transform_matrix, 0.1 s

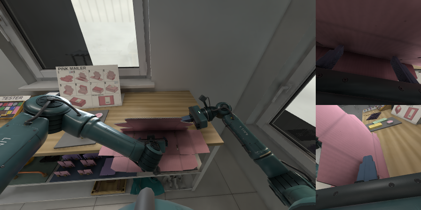R 470 -132 852, 2 96 -28, 100 -3 -1, 0. L 450 -8 758, 77 -4 -63, 5 100 0, 110. Base. Camera 116 -8 1205, 82 -7 -57, -9 -100 0
right matrix: 0.013 1.000 0.024 0.470 0.275 -0.026 0.961 -0.132 0.961 -0.006 -0.275 0.852; gripper: 0.000
left matrix: -0.630 0.051 0.775 0.450 0.031 0.999 -0.040 -0.008 -0.776 -0.001 -0.631 0.758; gripper: 0.110
base: 0.000 0.000 0.000

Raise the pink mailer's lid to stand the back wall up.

right matrix: 0.015 1.000 0.024 0.448 0.333 -0.027 0.942 -0.130 0.943 -0.006 -0.334 0.841
left matrix: -0.642 0.052 0.765 0.449 0.031 0.999 -0.041 -0.007 -0.766 -0.003 -0.643 0.752
